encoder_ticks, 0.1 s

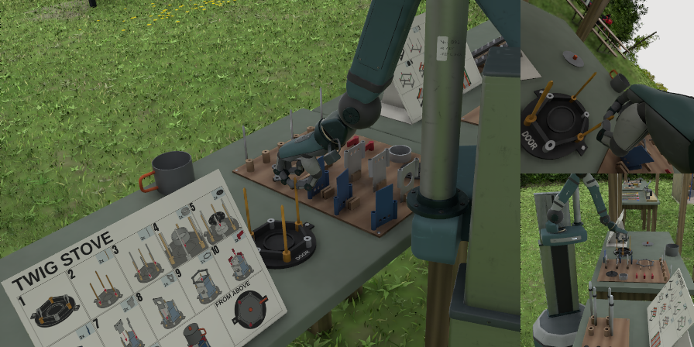R joints -81 28 133 -25 0, 122 474 99, 2 12 -99, 16 98 12, 0, tips 18 37 105, 19 53 108, 6 45 63. Torso joints 655. Base. Camera -865 66 737, 78 38 -49, 39 -92 -10
1129,2364,3565,1763,2046,0,18,37,105,19,53,108,6,45,63,655,0,0,2048

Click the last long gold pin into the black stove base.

1131,2361,3565,1769,2045,0,18,36,105,19,54,108,6,45,64,654,0,0,2048
